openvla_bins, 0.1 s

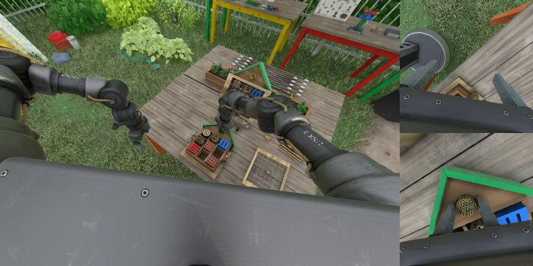R 143 -20 880, 0 48 88, 61 69 -38, 43. L -281 22 691, 0 48 88, 6 -88 48, 110. Base. Camera 848, 0 -48 -88

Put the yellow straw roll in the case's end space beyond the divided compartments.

128 128 128 128 128 128 111 128 128 128 128 128 128 255 128 128 128
